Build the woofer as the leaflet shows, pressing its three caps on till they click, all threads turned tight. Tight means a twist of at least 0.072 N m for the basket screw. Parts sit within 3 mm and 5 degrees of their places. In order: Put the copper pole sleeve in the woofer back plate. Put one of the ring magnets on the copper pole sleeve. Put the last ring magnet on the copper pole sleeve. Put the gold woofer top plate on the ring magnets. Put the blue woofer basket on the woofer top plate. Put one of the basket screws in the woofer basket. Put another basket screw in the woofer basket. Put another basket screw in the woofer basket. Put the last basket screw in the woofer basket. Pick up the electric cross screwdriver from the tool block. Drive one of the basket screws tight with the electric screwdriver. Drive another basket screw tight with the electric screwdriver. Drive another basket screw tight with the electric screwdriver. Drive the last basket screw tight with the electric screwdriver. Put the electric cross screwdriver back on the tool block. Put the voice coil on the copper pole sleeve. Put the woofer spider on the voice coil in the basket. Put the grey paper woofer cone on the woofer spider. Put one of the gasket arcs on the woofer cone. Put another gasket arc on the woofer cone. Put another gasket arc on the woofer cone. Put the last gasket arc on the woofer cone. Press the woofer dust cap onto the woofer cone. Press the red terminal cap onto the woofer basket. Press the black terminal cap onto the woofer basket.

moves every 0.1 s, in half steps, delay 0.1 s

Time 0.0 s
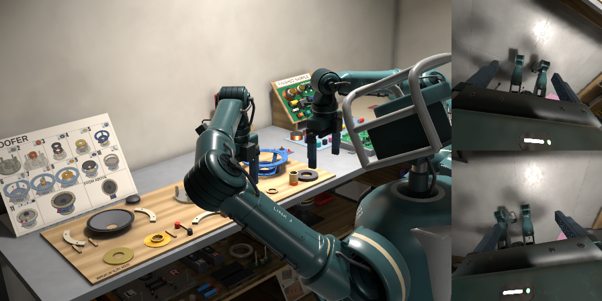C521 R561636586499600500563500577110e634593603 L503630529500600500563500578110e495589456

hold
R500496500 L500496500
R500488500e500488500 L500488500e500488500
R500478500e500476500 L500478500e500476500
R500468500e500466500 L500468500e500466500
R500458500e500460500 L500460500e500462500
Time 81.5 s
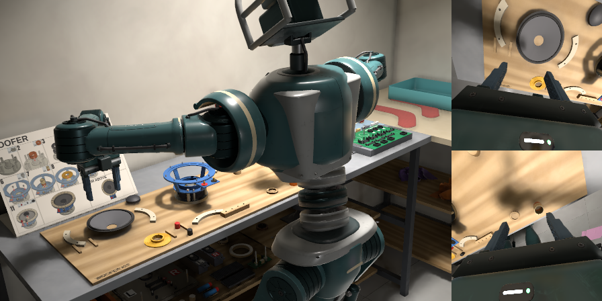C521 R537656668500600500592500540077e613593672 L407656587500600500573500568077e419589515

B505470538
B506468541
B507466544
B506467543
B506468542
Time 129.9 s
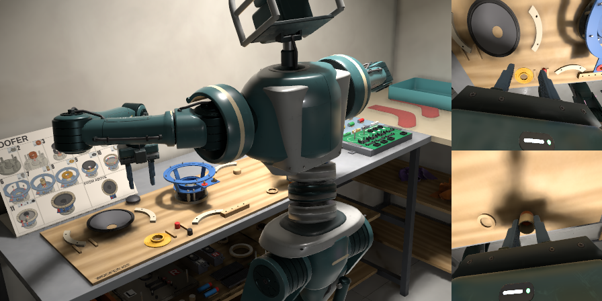C521 R547685666499600500576501565029e617601676 L431656601500600500594500535050e413589530

R500488500
R496472499
R480458496
R458450492
R425448487e431496537
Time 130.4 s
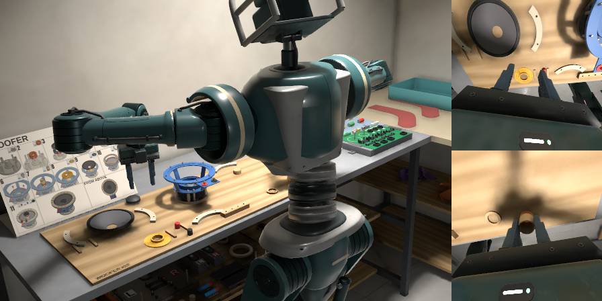C521 R544678666499600500576501565029e617600677 L432656601500600500594500535050e413589530

R402450482
R389452481501500498500
R385456480
R381460480
R379464480
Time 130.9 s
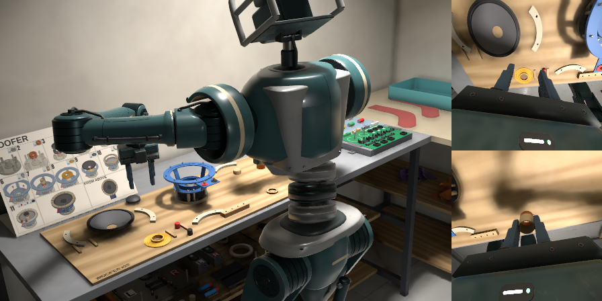C521 R516664660500600500576500565029e590600687 L432656601500600500594500535050e413589530

R381466480
R382470478e380488487
R378474477502502501500e378482477
R380478478
R381484480
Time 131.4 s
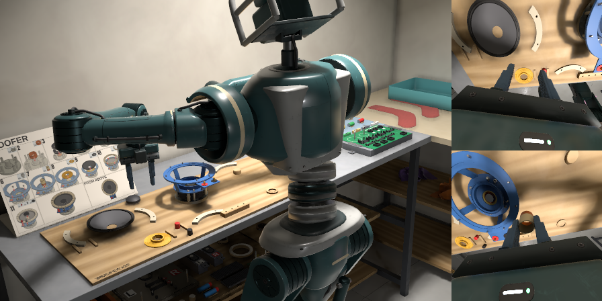C521 R483656654501600500576499564029e555598685 L432656601500600500594500535050e413589530

R388492483
R417510486
R449526493
R477548499
R493562501
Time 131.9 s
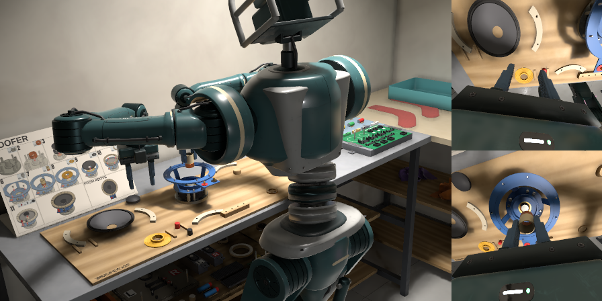C521 R461658649500600500577500564029e533598674 L431656601500600500594500535050e413589530

R499556502
R501540503
R502520501
hold
hold
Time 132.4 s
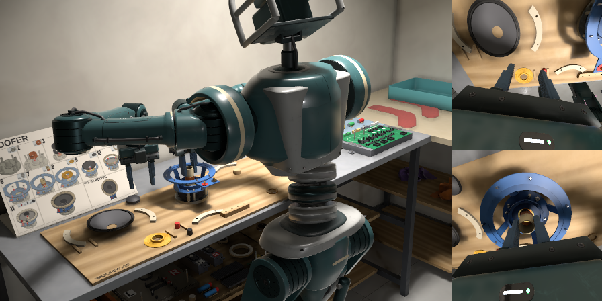C521 R460669650500600500577500564029e532604673 L431656601500600500594500535050e413589530

hold
R499508497
R500516496499500502500
R500522494
R500522496499500502500
R499520497
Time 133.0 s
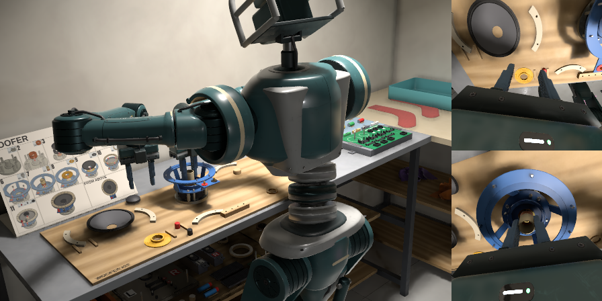C521 R460673649499600500576501564029e532606672 L431656601500600500594500535050e413589530

R500516500
R500516500
R500512500
R500508500
R500504500
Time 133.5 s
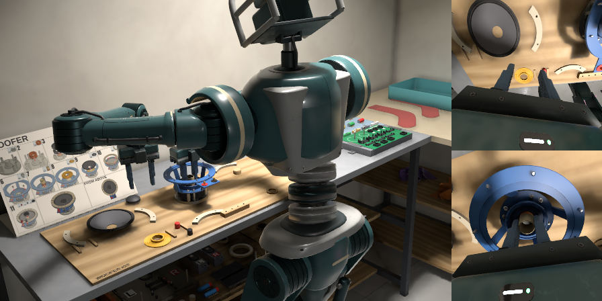C521 R460677648499600499576501564029e532608672 L432656601500600500594500535050e413589530

hold
hold
R500504500500500500510
R500504500500500500509
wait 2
R500494500
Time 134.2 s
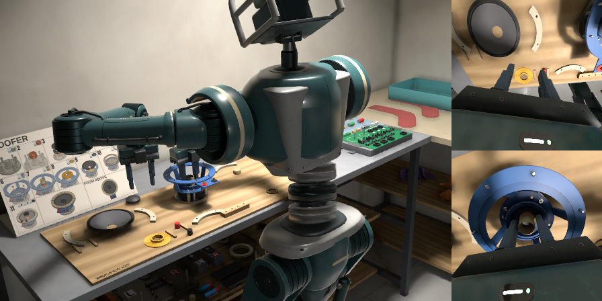C521 R460677648499600499576501564038e532608672 L431656601500600500594500535050e413589530

R500482500
R500462500
R500440500
R503432503500500500492
R506438511500502500500
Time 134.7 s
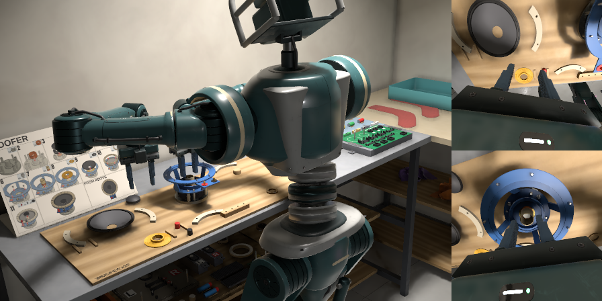C521 R460667649499600500576501564038e532604673 L431656601500600500594500535050e413589530

R516452530500516500500
R530464559500534500500
R543476582498550499500 L501504496
R551484594498562499500 L506512490500498500500
R553490594501566498500 L511526478500492500500
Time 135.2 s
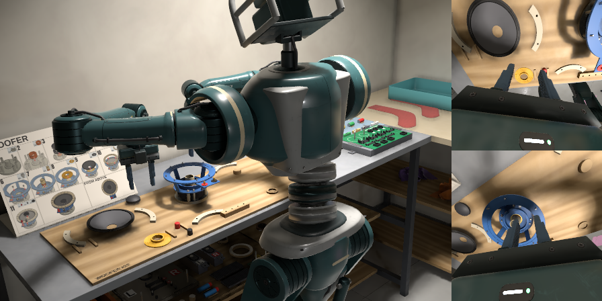C521 R468657663499600499592502539030e541598679 L432657600500600500594500535050e413589530

R552494596501568498500 L515542463500484500500
R552498596501568498500 L521558448500476500500
R553500599501570498500 L526572435500468500500
R548502590500562500500 L528572436500466500500
R543502582500548500500 L525562443500470500500
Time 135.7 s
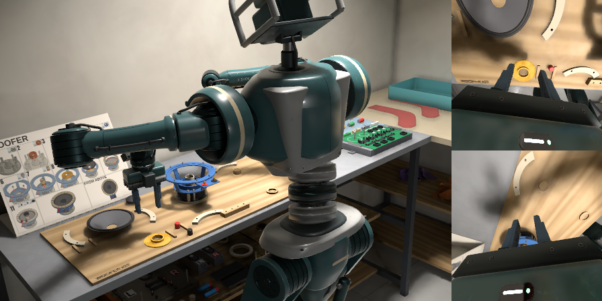C521 R482655690500600500597500475030e557597685 L437672587500600500584500554050e414595521

R534502565501530498500 L520548456500480500500
R523502544501514498500 L514532471501490498500
R511502522502504501500 L506516485e503498493
hold
R502502501
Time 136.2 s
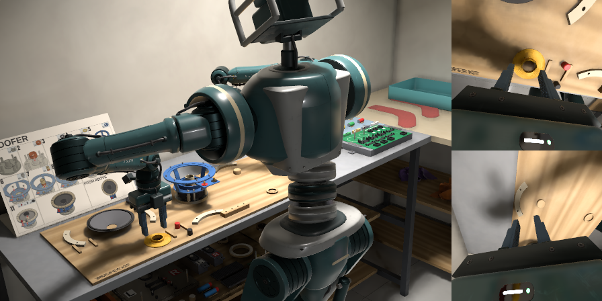C521 R489656703500600500590500457030e563597687 L441681579500600500576500565050e416598514

hold
hold
L502508501
L504516501
L506526502499500502500
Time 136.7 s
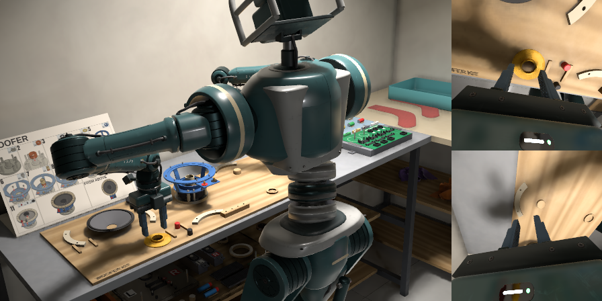C521 R489656703500600500590500457030e563597687 L441682579500600500576500565050e416598515

L506532502
L504528501
L502518501498500499500
hold
L500502500500500500500
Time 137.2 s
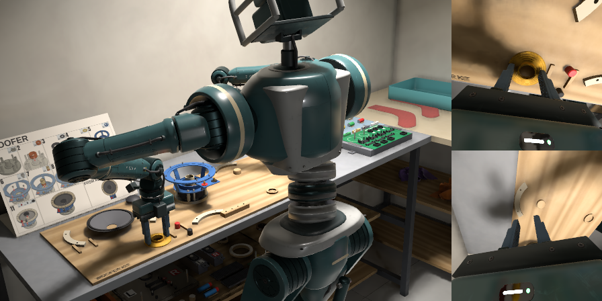C521 R489656703500600500590500457030e563597687 L443689579500600499576501565050e415601518

L500500500502500501460
L500500500500500500460
L500500500500500500460
L499500502500500500461
hold
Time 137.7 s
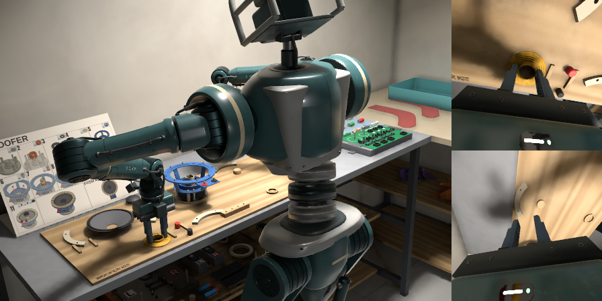C521 R489656703500600500590500457030e563597687 L443689579500600499576501565036e415601518

hold
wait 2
L500490500
L499474502
L502452512
L506436528
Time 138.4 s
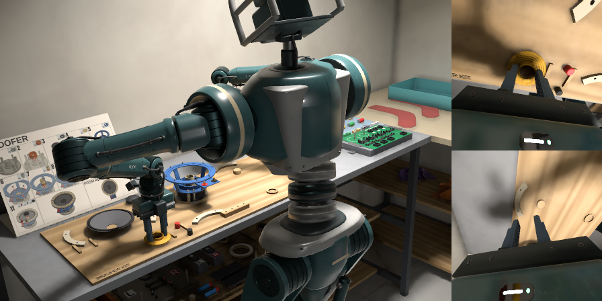C521 R489656703500600500590500457030e563597687 L443686580500600499576501565036e415600518

L513428553
L521432577e485480576
L526440592e488476601
L527450599
L529458604
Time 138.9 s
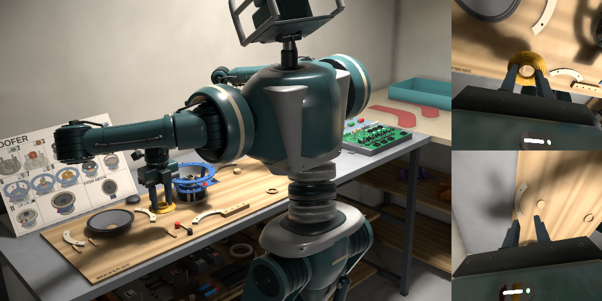C521 R489656703500600500590500457030e563597687 L446668596500600499576501565036e413595533

L531464605
L532470608503500499500
L532476608
L532482610
L530490607
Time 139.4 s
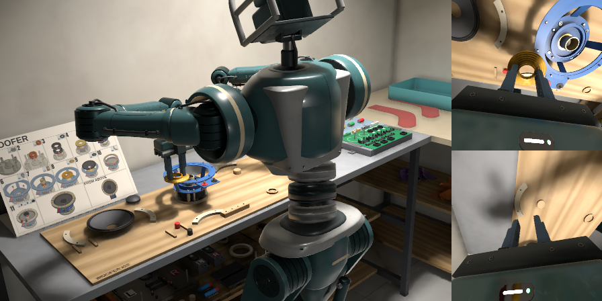C521 R489656703500600500590500457030e563597687 L455659625500600499576501565036e417592562

L527504595
L522516575
L512532546
L504544521
L500540504
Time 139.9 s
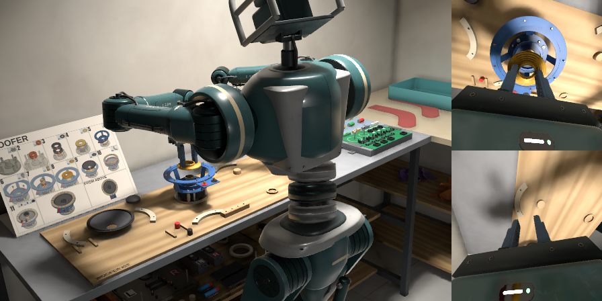C521 R489656703500600500590500457030e563597687 L461661648500600499576501565036e428595582

L500530500
L500516500
hold
hold
L496508500
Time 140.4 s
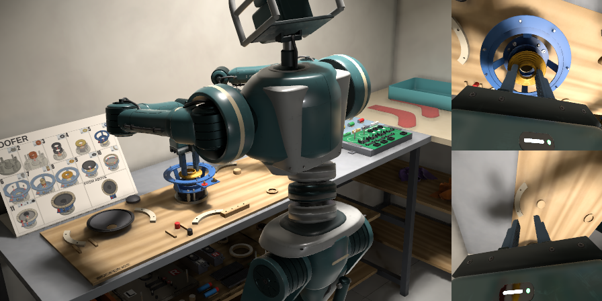C521 R489656703500600500590500457030e563597687 L461668649500600500576500565036e429598583

L493514501499498502500
L496516500
L498516499
L500520500
L500524500
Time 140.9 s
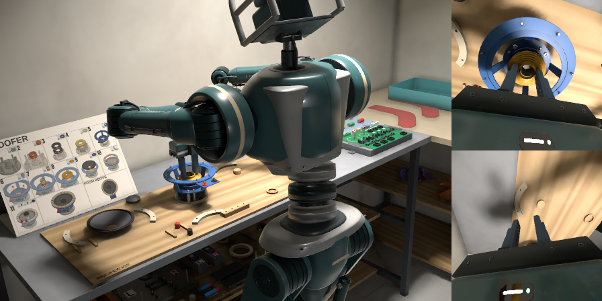C521 R489656703500600500590500457030e563597687 L460671649499600500576501565036e429600583

L499530497
L498536495
hold
L500504500
hold
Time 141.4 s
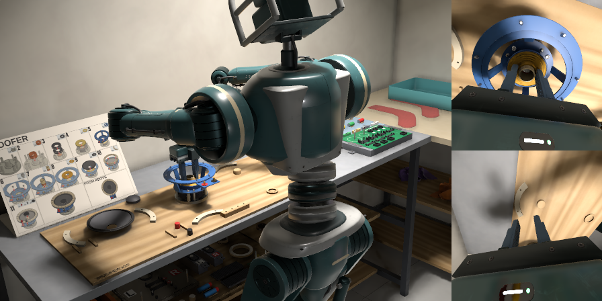C521 R489656703500600500590500457030e563597687 L460675649499600499576501565036e430602584

hold
L500504500500500500510
L500504500500500500509
hold
hold
L499502497
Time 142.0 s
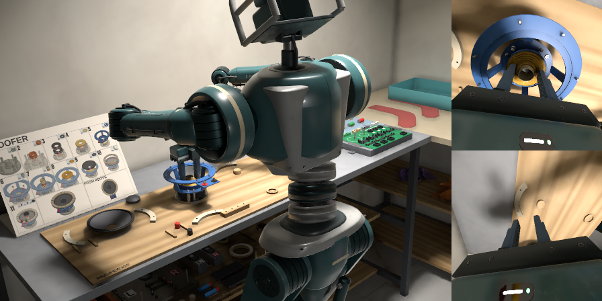C521 R489656703500600500590500457030e563597687 L460675649499600500576501565045e430602584

L499492497
L498476499
L497452501
L498436499500500500460e493460497
L490442492500500500460
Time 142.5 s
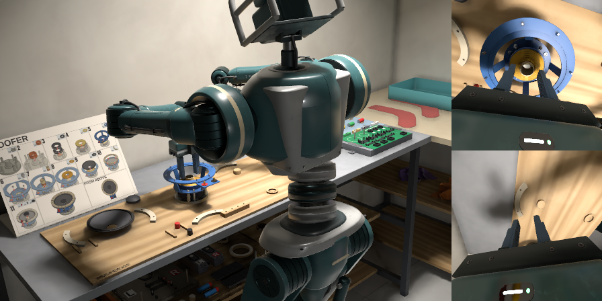C521 R489656703500600500590500457030e563597687 L460668649499600500576501565045e429600583

L478458480500500500460
L455474462500500500467
L432488445
L416504434
L410512429
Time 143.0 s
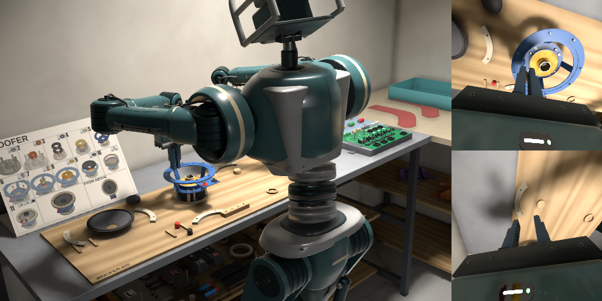C521 R489656703500600500590500457030e563597687 L448660639499600500576501565001e422593573

L411518428
L411522428
R500500500 L411526428
L411530428
L412534428500500500500e492502428
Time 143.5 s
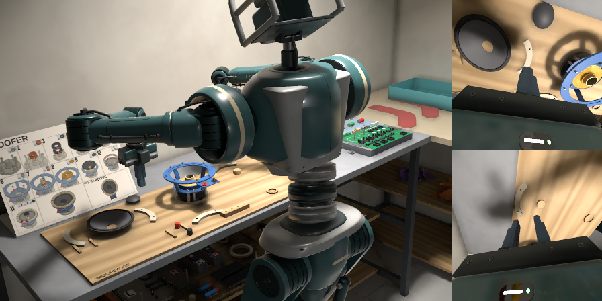C521 R489656703500600500590500457030e563597687 L424665619499600500576501565000e414595549

L415538432
L426540442
L439542452
L463536468500500500500
L483526484
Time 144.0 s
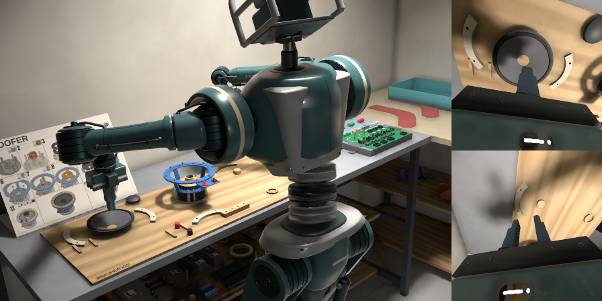C521 R489656703500600500590500457030e563597687 L404676603500600500576500565000e413597533

L493512495
L498504499
hold
hold
L504512501
L506526502
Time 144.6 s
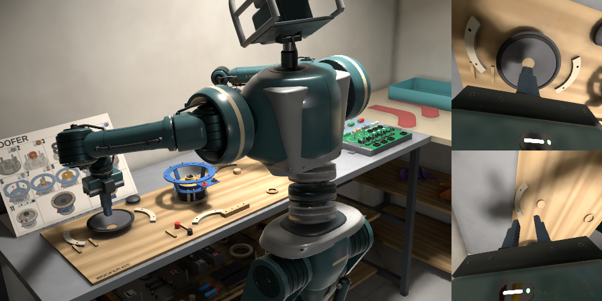C521 R489656703500600500590500457030e563597687 L403679601500600500576500565000e413598532

L506540500498500499500
L504544500
L503538499499500502500
L500526500
hold
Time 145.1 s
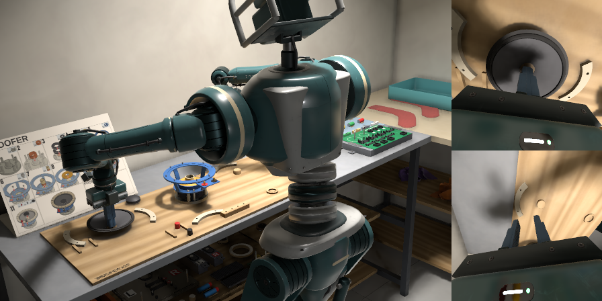C521 R489656703500600500590500457030e563597687 L404689601499600499576501565000e413602535

L500504500500500500510
hold
hold
hold
hold
hold
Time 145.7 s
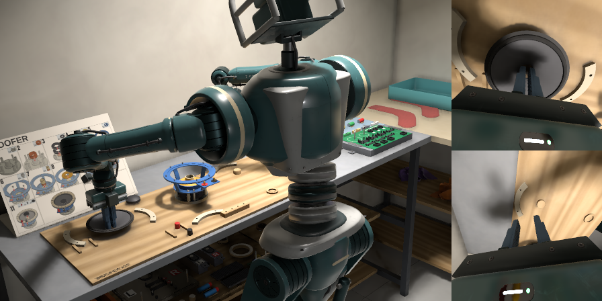C521 R489656703500600500590500457030e563597687 L404689601499600499576502565007e413603535

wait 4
L504492501
L504476501
L505448504
L514430512
L537424532
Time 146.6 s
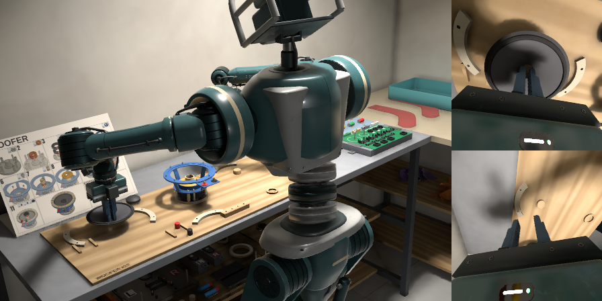C521 R489656703500600500590500457030e563597687 L405682602499600499576501565007e413601534

L560426550e497468533
L576436563
L581446567
L583456568
L586462571
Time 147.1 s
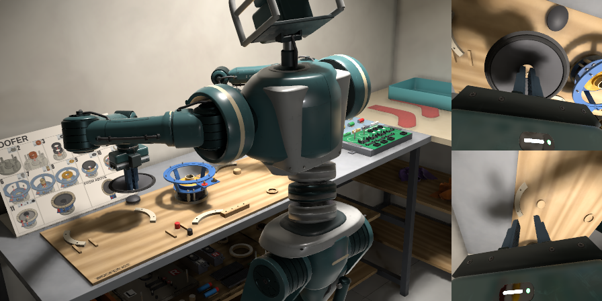C521 R489656703500600500590500457030e563597687 L423664617499600499576501565007e413594543

L589470572
L587474574
L589482574
L591490575e540492594
L583504568
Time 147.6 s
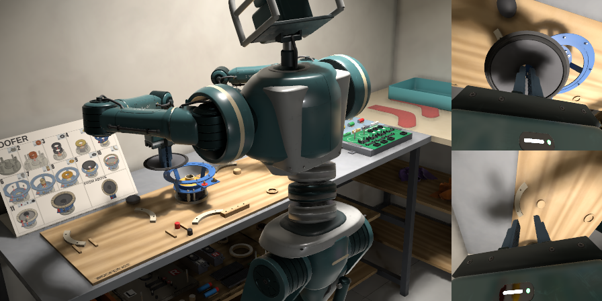C521 R489656703500600500590500457030e563597687 L447657637499600499576502565007e419592567

L571518561
L547536538
L522548520
L506544507
L500532500
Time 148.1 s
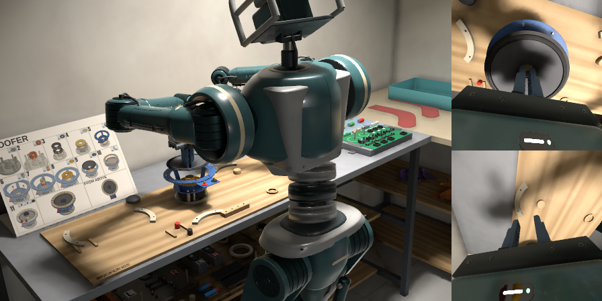C521 R489656703500600500590500457030e563597687 L460665649499600499576502565007e429595584

L498516499
hold
L500500500
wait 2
L500506500499500502500
L500512500
L500514500
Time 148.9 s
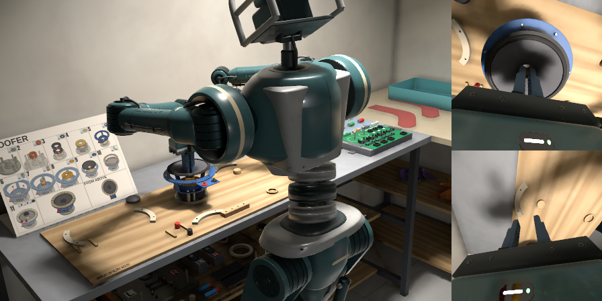C521 R489656703500600500590500457030e563597687 L460668649499600499576502565007e429598584

L500512500
hold
hold
L500504500500500500495
hold
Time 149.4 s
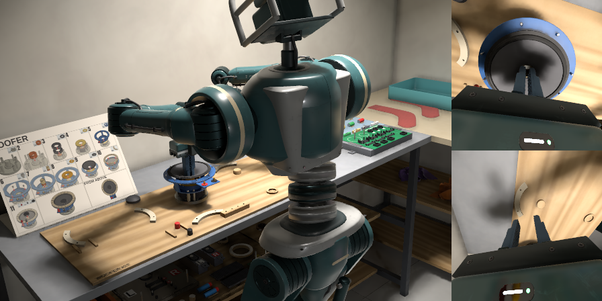C521 R489656703500600500590500457030e563597687 L460671649498600499576502565007e429599584

hold
hold
hold
hold
L498492499
L498478499
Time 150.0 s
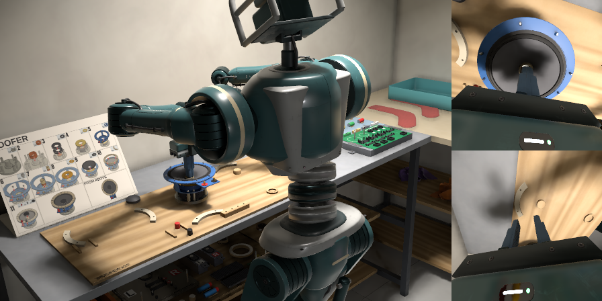C521 R489656703500600500590500457030e563597687 L460671649498600499576502565000e429599584

L498458499
L496446494500502500530
L478448480
L457458461
L437476442
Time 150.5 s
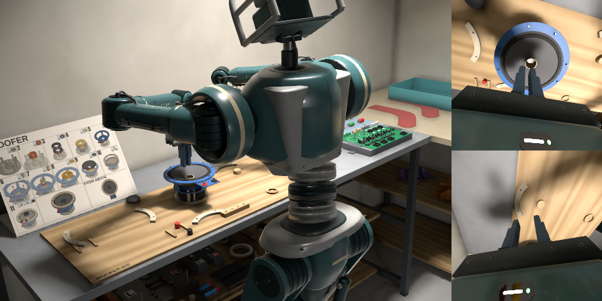C521 R489656703500600500590500457030e563597687 L457659646498600499576502564013e427593581

L426496432501500498500
L421516428
L422534430
L431556436
L442572447500500500500
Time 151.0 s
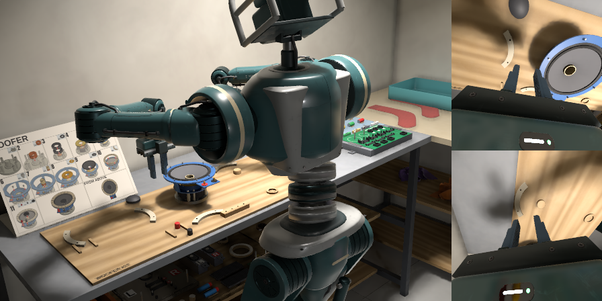C521 R489656703500600500590500457030e563597687 L437662627499600500576501564030e416593560

L461576463
L477572478e500526485
L488554491500500500500e501518496
L497532497e501510498
L500514500
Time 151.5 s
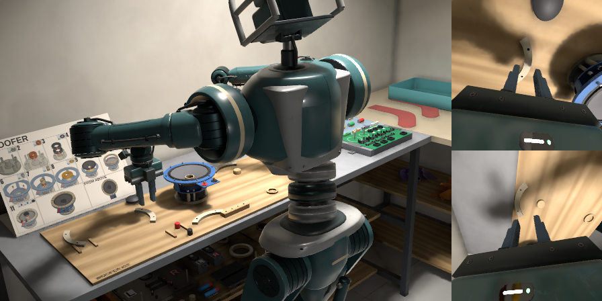C521 R489656703500600500590500457030e563597687 L429680620500600500577500564030e414600551

hold
hold
hold
L502508501
L504516501
L504528500
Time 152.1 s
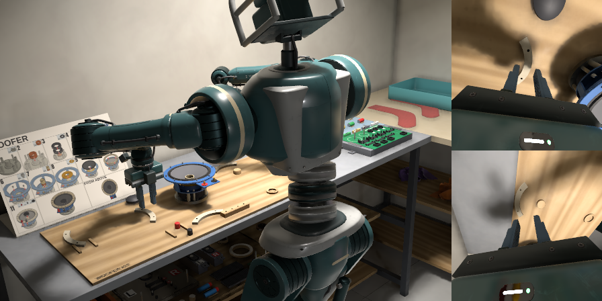C521 R489656703500600500590500457030e563597687 L430682620500600500577500564030e415601551

L503536499
L501530498499500502500
L500520500
hold
L500502500
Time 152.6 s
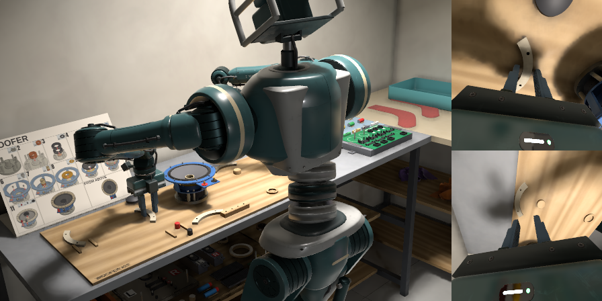C521 R489656703500600500590500457030e563597687 L430689620499600499577501564030e416605553

L500500500500500500470
hold
hold
hold
hold
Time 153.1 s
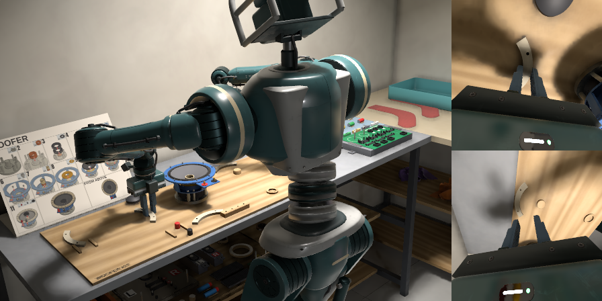C521 R489656703500600500590500457030e563597687 L430689620499600499577501564016e416605553

hold
L500488500
L502470501
L505444504500504500500
L514422508500512500500
L532406517498524499500
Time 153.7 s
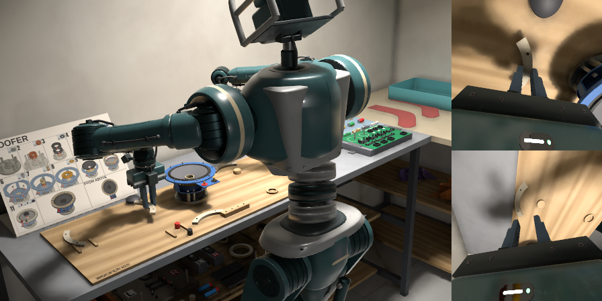C521 R489656703500600500590500457030e563597687 L431680620499600500578501562016e415602552

L549402528498536499500
L571414539500542500500
L585434545500544500500e517464565
L596452551498544499500
L602468556498544499500
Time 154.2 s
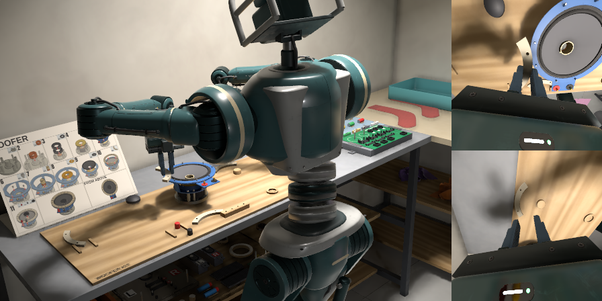C521 R489656703500600500590500457030e563597687 L448658630499600500595501531016e417592562

L604488557500542500500
L605502555501542498500
L595520549501534498500
L575532539502524501500
L546534525502514501500
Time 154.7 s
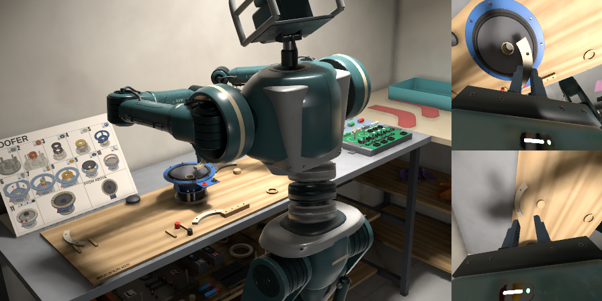C521 R489656703500600500590500457030e563597687 L475658645499600499600501495016e430592585

L521526513
L506514502501500498500
hold
L500500500
hold
L500502500
L498506499
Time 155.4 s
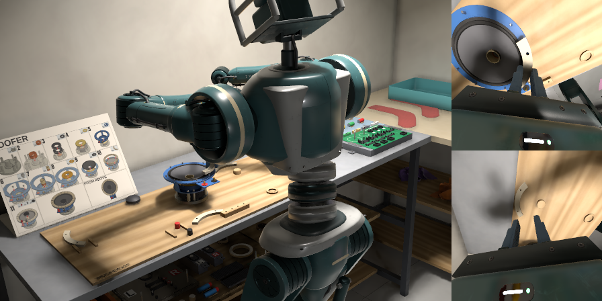C521 R489656703500600500590500457030e563597687 L480663647499600499600501491016e434595590

L497512501502500501500
L499514502
L500514500
L500514500
L500512500
